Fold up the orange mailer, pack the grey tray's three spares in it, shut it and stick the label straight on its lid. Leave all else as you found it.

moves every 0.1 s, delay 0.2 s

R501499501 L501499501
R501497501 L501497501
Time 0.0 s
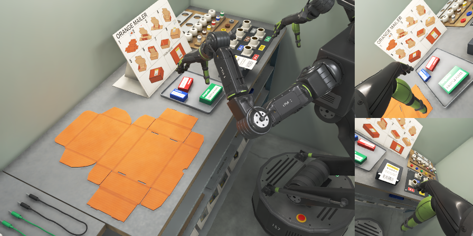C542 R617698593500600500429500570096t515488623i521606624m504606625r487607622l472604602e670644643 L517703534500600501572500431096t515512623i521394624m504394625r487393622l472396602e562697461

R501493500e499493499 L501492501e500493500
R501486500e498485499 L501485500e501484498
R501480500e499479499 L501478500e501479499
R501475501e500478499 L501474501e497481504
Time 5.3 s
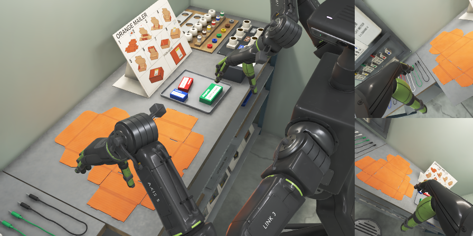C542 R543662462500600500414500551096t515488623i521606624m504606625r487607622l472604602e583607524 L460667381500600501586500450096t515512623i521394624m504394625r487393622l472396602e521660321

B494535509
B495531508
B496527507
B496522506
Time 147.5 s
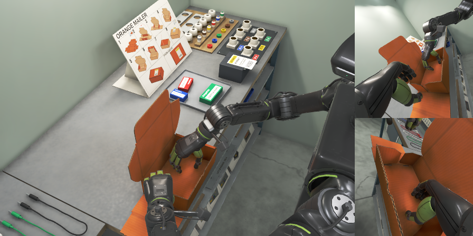C542 R509741452500600500403500475044t515516624i521575625m504575625r488577622l473578609e597710495 L491714403497589546508546412048t515484624i521422625m504421625r487421622l472419610e511646298

Rt500505500 L505504468517505501500t500503500r500497500
L505504469517506501500t500504500i500496500m500496500r500496500l500496500
L505505469517506500500i500497500
L505504472516505500500
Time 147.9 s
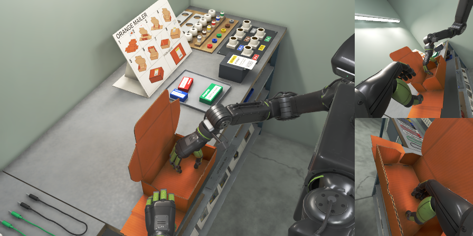C542 R509741452500600500403500475044t515516624i521575625m504575625r488577622l473578609e597710495 L494716387501573569500569427057t515490624i521417625m504417625r487416622l472414610e526660284

L503503483510503500500
R503512501 Ll500499499
L501500502l500500499
hold
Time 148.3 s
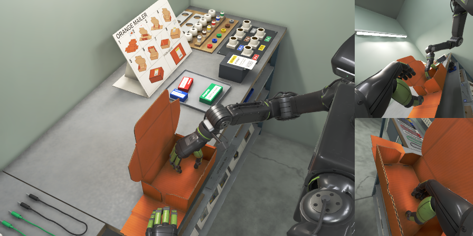C542 R509741452500600500403500475044t515516624i520575625m504575625r488577622l473578609e597710495 L496717379503561579496579439061t515491624i521415625m504415625r487414622l472412610e527661283

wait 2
L499500501
L499500502
L499500502
hold
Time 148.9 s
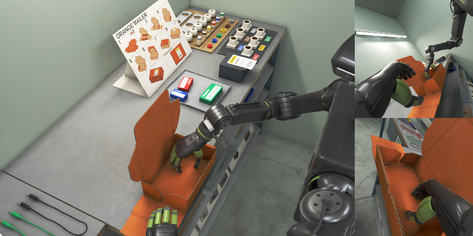C542 R509741452500600500403500475043t515517624i520575625m504575625r488577622l473578609e597710495 L496717379504561579496579439061t515491624i521415625m504415625r487414622l472412609e527661283

hold
L510513511506496500500
L519527519512492499500
L518537519512491499500l500500501
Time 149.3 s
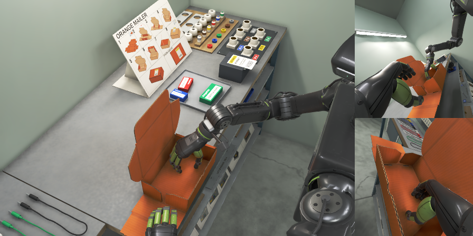C542 R509741452500600500403500475043t515517624i520575625m504575625r488577622l473578609e597710495 L497719381502559581497581441061t515491624i521415625m504415625r487414622l472412609e526662284

L510540515509493500500e481531525
L500541512
L491537509l500501500
L483522510l500499499
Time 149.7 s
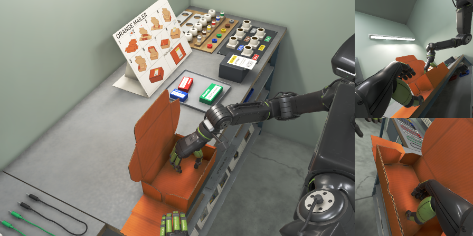C542 R509741452500600500403500475043t515517624i520575625m504575625r488577622l473578609e597710495 L502733387495547588503588453061t515491624i521415625m504415625r487414622l472412609e520672291

L478505512t500502500i500498500m500498500r500498500
L480491512l500498500
L485481510t500505500i500495500m500495500r500495500l500497499
L492469509t500506500i500494500m500494500r500494500l500496499
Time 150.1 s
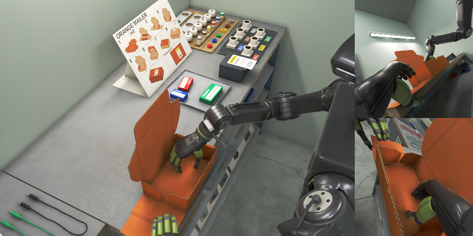C542 R509741452500600500403500475043t515517624i521575625m504575625r488577622l473578609e597710495 L494740391494547588503588453063t515492624i521414625m504414625r487413622l472411609e515680300

L498461511t499506500l500496499
L502459517497500500500t499510500i500492500m500492500r500492500l500493497e503478488
L503462523494500500500i500495500m500495500r500495500l500496498e501479492
L504469527489500499500t499507499i500494500m500494500r500494500l500494497e499481496
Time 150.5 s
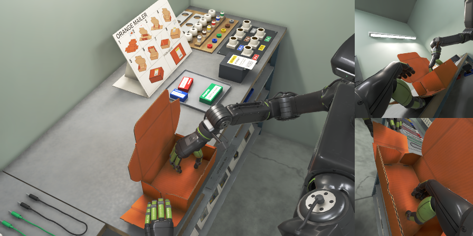C542 R509741452500600500403500475043t515517624i520575625m504575625r488577622l473578609e597710495 L491727395494548588503588452077t515500624i521408625m504408625r487407622l472406608e515674297

L505478530484500499500l499495498
L507484531482500499500t500501500
L508489531482500499500t500498501
L509494530481500500500t500496502
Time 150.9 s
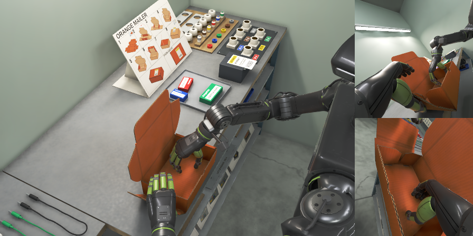C542 R509741452500600500403500475043t515517624i520575625m504575625r488577622l473578609e597710495 L493716407495563577505577437095t515511623i521400625m504401625r487400622l473402606e515666295

L509497529481500500500t501494502
L509500528482500499500t501493502
L508503521483500499500t501493502
L503507493489500500500t501494501
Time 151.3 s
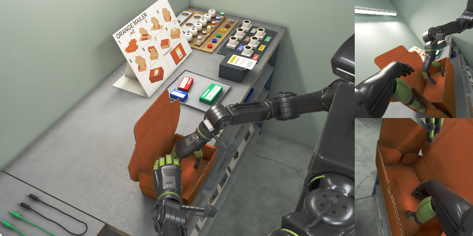C542 R509741452500600500403500475043t515517624i520575625m504575625r488577622l473578609e597710495 L497714419496582557505557418094t515510624i521400625m504401625r487400622l472400605e509661302

L502508465496500500500t501495501
L517506458t501496500
L532503466t501498500
R503511501 L525502482t500501500
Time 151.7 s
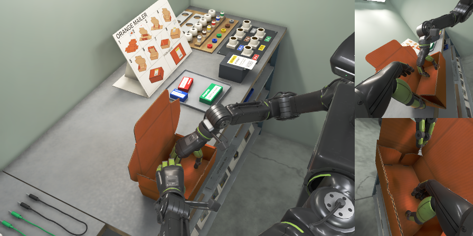C542 R509741452500600499403500475043t515517624i521575625m504575625r488577622l473578609e597710495 L499717412497589546506546411088t515504625i521400625m504401625r487400622l472400605e507652304

L509501495t500503500
hold
R502512501t501503500
hold
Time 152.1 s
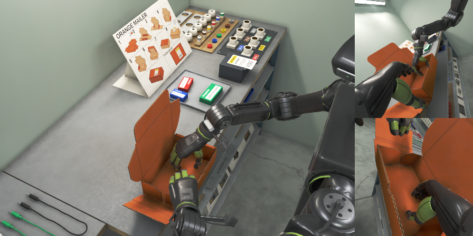C542 R509741452500600500403500475043t514517624i521575625m504575625r488577622l473578609e597710495 L508718405497589546506546411089t515505625i521400625m504401625r487400622l472400605e515655294

hold
hold
Rt501504500
Rt501505500e507504499 Le502505498
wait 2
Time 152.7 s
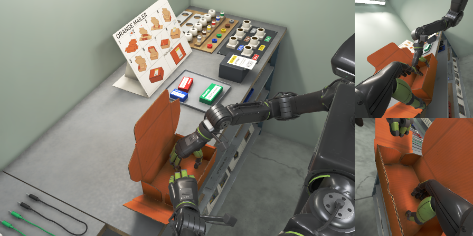C542 R509741452500600500403500475043t515517624i521575625m504575625r488577622l473578609e597710495 L507718405497589546506546411089t515505625i521400625m504401625r487400622l472400605e515655294

L500500501e503507498
Le504510496
Le505511495
L500499502e505512495
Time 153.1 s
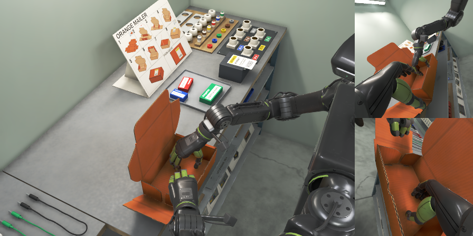C542 R509741452500600500403500475043t515517624i521575625m504575625r488577622l473578609e597710495 L508718405497589546506546411089t515505625i521400625m504401625r487400622l472400605e516659293

Le504511497
Le504510497
Le505511496
L500499501e505512498
